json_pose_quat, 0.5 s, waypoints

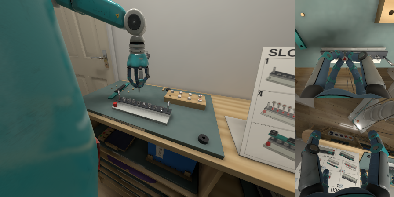R 383 -167 317, 0 0 -100, 0 100 0, 126, tips 0 -73 123, 72 0 123, 0 72 123, -72 0 123. L 331 433 118, 0 1 -100, 96 -26 0, 11, tips 0 12 123, 12 0 123, 0 -12 123, -13 0 122. Base. Head 55 28. Camera 129 75 267, 51 72 -47, 82 -57 0
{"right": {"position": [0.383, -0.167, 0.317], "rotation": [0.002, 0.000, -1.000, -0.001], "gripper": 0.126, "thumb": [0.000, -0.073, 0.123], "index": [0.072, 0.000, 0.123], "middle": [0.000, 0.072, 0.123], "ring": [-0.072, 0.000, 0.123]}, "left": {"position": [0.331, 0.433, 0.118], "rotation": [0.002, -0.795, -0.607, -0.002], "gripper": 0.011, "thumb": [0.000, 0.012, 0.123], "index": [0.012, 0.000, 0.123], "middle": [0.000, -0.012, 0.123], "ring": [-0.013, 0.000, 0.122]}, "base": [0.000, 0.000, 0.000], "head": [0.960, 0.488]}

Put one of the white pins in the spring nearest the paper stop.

{"right": {"position": [0.383, -0.168, 0.317]}, "left": {"position": [0.267, 0.459, 0.105], "rotation": [0.003, -0.795, -0.607, 0.000], "gripper": 0.000, "thumb": [0.000, 0.006, 0.119], "index": [0.003, 0.000, 0.117], "middle": [0.000, -0.003, 0.117], "ring": [-0.006, 0.000, 0.118]}, "head": [0.958, 0.488]}
